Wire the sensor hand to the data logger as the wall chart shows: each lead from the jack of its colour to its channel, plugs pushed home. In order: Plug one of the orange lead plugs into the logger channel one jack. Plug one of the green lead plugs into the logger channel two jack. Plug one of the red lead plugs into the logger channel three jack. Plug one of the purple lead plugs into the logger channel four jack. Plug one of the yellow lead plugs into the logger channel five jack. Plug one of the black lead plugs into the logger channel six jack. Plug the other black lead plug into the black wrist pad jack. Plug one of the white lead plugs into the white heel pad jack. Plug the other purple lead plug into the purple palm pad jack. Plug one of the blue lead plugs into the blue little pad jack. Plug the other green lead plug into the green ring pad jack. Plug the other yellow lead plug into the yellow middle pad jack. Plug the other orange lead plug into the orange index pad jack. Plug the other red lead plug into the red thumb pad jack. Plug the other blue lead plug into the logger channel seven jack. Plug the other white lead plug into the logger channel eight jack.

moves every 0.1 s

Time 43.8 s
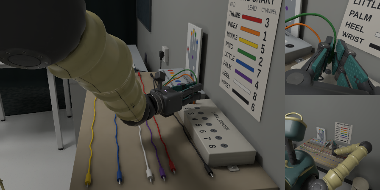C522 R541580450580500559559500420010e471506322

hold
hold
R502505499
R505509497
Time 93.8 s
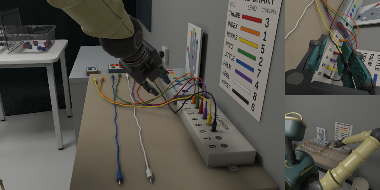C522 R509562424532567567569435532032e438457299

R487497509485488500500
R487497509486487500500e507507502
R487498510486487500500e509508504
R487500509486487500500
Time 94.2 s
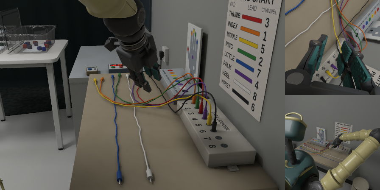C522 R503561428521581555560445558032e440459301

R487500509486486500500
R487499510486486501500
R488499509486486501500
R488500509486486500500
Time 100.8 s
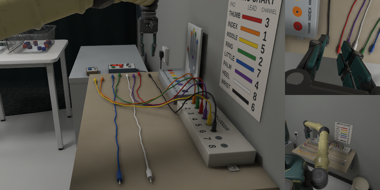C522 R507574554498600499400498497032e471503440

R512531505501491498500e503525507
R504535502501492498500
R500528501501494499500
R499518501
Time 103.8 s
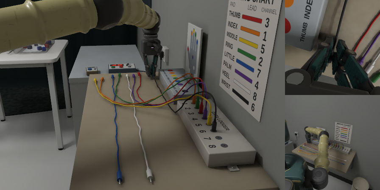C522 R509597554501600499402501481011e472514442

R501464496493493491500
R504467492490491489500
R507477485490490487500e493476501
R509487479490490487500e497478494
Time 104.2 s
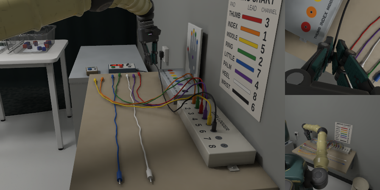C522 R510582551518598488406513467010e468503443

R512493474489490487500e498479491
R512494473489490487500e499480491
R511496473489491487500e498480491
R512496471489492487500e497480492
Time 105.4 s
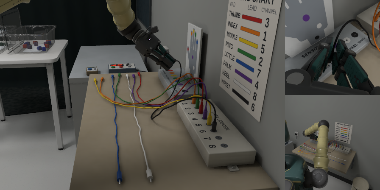C522 R526575514575556464441530425010e464479434

R512495471486495488500e492490503
R511495470485495488500e492491504
R511494471485496489500e493493505
R511495472485496489500e493495505
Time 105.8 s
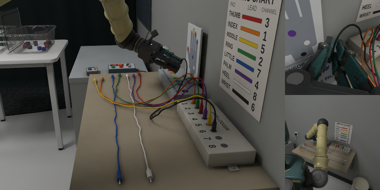C522 R531573503585536461451523416010e460475435

R512496473484496490500e493497506
R511499474484496490500e494501509
R508506480485496490500e494507514
R504513488486497491500e495514519
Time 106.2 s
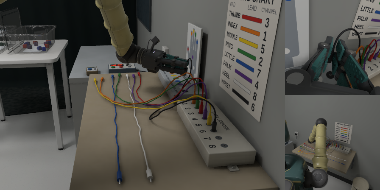C522 R537573491592511462461508408010e458475439

R502515495489498494500e497517518
R500512499493498496500
R499507500
hold
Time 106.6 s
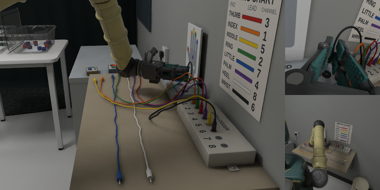C522 R537578489593500464464500407010e456480444

hold
hold
R499506497
R497511496
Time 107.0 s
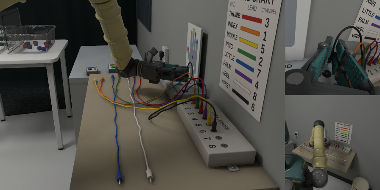C522 R537579489593501463463500407010e457481444

R498511497499500500500
R499507499
R500505500
R500505500e504505499
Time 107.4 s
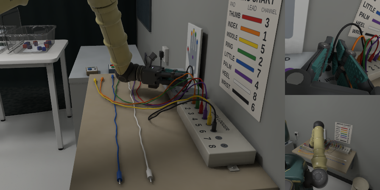C522 R536583488593500463463500407010e457483446

R500506500
R500507499
R499509500
R499510500
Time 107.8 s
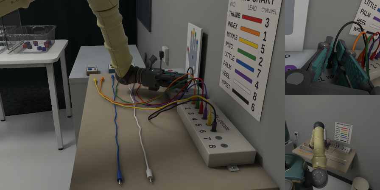C522 R536585488593500464464500407010e458485446

R499511500
R499512500
hold
hold
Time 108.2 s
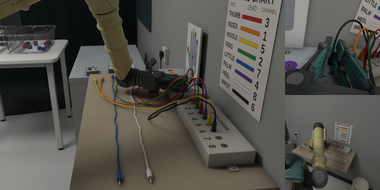C522 R536587489593498463463500407010e458488448

R499503499
R499499499
R499498500e502497495
hold
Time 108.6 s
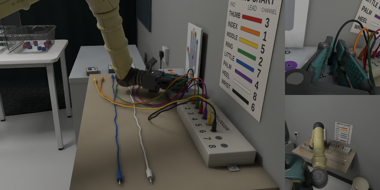C522 R537587488593500464464500407010e458487447

hold
hold
R499498500500500500514
R499498500500500500513
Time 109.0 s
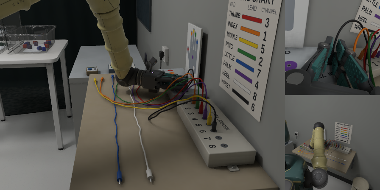C522 R537587488593500464464500407010e458487446

hold
hold
hold
hold
hold
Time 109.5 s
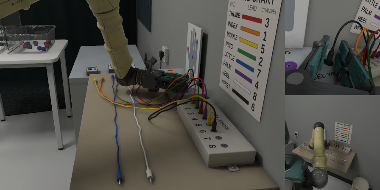C522 R536587488593500463463500407023e458486446

R494498502
R487495506501501501500
R479487511504503503500
R474481516508505505500e494482495
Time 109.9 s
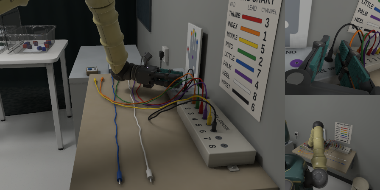C522 R530583492592504461461502408023e456483447

R474482518511507508500e498484491
R478487520512508510500e501489491
R482494522513509510500e503497494
R483498524513509510500e505502496
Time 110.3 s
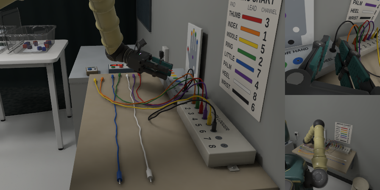C522 R520579501585525453449513415023e456478444

R483501524513508510500e506505497
R483502524513508510500e506505497
R483502524514509510500e506507498
R483502524514509510500e506507498
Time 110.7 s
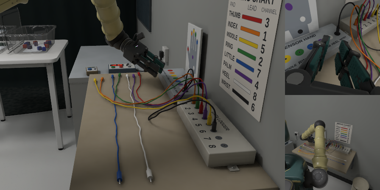C522 R514579510575544450438519424023e458481443

R483502524513508511500e505507498
R482502524513508511500e505507498
R482502524513508510500e506509498
R483502524513508510500e506509498
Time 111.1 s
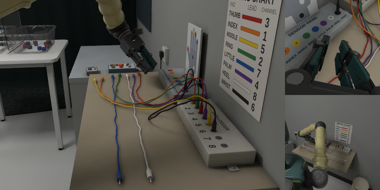C522 R505580522558567453424522438023e460484443

R483502524514509510500e506509498
R483501524514509510500e506509498
R483501524513508510500e507510498
R483502524513508510500
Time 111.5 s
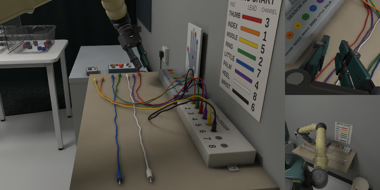C522 R498581531543581460415521451023e463489442

R483502524514508510500
R482502524514508510500
R482501525514509511500e507512497
R483502524513509511500e508514497
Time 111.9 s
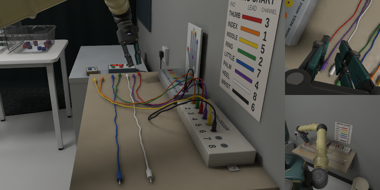C522 R490581542525593473407515466023e465493442

R484503524514508510500e509513495
R485504522514508510500e510512493
R488511516513508510500e513515490
R492517511512508509500e515516486
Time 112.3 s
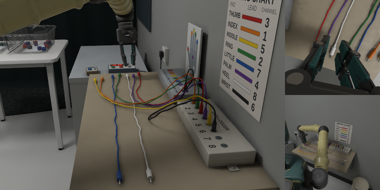C522 R484585551506599492402505482023e469498440

R497517505510506507500
R499513501507503505500
R499507499
R499503500501501501500
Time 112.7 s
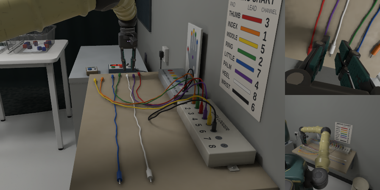C522 R483589552500600500401500487023e473503435

hold
hold
R499509499500499500497
R497518499
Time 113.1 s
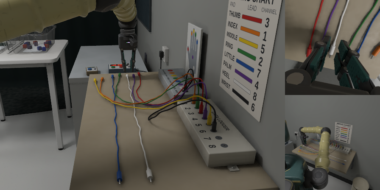C522 R483590552500600500401500487020e474503435

R497522500
R498519500e502511501
R498514500
R499510500
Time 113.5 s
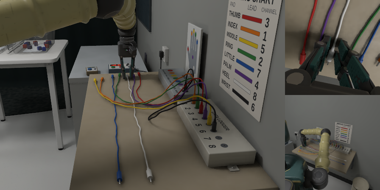C522 R482599552500600500401500487020e474508436

R500506500
hold
R500500500500500500490
R500500500500500500480
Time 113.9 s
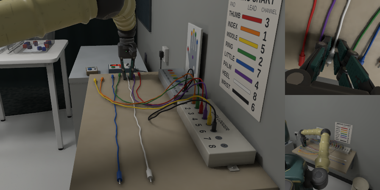C522 R482600552500600500401500487011e474508437

hold
hold
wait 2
R500495500
R500488500500499499500
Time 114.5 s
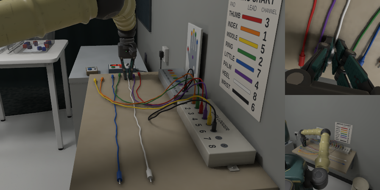C522 R482600552500600500401500487010e474508436

R500476500498497497500
R500467499495495494500e491480504
R502464497492492491500
R506468494490490489500
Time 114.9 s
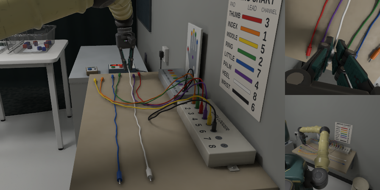C522 R482587551508599494403507479010e471500438

R513477488490490488500
R518487482490490487500
R521494478489490487500e493485501
R522495477489490487500e495487499
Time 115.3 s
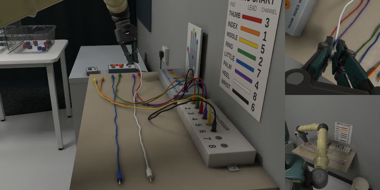C522 R490580544528594482410520462010e466490439

R522496478489491487500e494487499
R523495477488491486500e493487500
R523496477488492486500e493487500
R524496477488492486500e493487500
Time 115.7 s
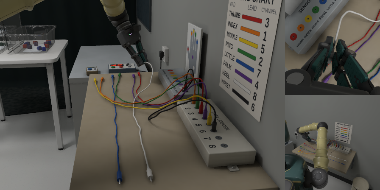C522 R498579536546585474419528448010e464485439

R523496476487492487500e493488501
R523496476487493487500e493490501
R524495476487493487500e493490502
R523496476487493487500e493492503
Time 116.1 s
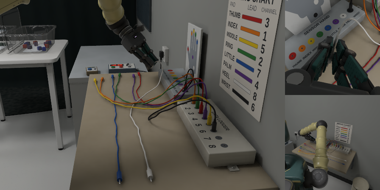C522 R510577524567566466434532432010e461480439

R523495476486494487500e493493503
R523496476486495488500e493495505
R524496476485495489500e493496505
R524496476485495489500e494497505
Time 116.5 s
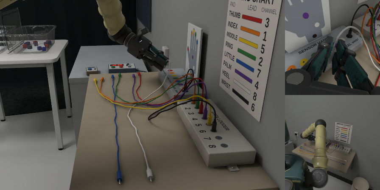C522 R520575514580545461446527421010e458478440

R523495475485495489500e495498505
R523495476484495489500e495499505
R522497477484495489500e495502507
R520500479484495490500e496504509
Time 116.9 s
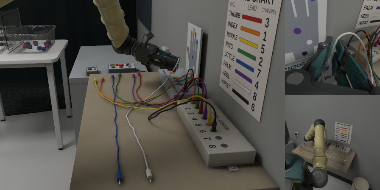C522 R530573504589522459456516412010e456477442

R515506484484495491500e496510513
R510513490486496492500e496516517
R504516496489497493500e496517516
R501512499493498496500
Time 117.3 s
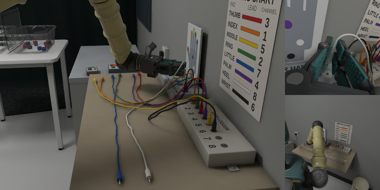C522 R535578499593503463462503407010e455483448

R499506499496499498500
hold
R500501500
hold
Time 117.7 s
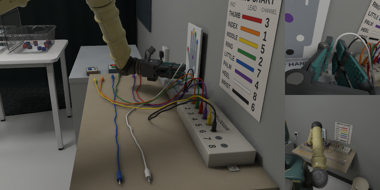C522 R535579499593500463463500407010e454484450

hold
hold
R498505498
R497510496
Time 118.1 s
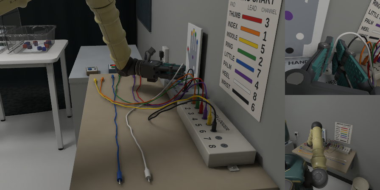C522 R535581498593500463463500407010e454485450

R498509497
R499505499
R500503500
R500504500
